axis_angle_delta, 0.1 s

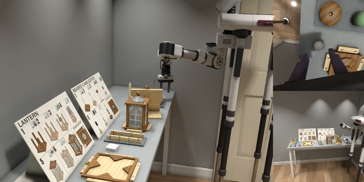R 573 -141 73, 0 0 -100, 93 37 0, 46. Base. Camera 332 1921 672, 21 -94 -28, -97 -23 3

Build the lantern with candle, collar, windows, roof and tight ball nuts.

position: 0.0 0.0 -0.9; rotation: 0.00 -0.38 0.92 0.1
base: 0.0 0.0 0.0
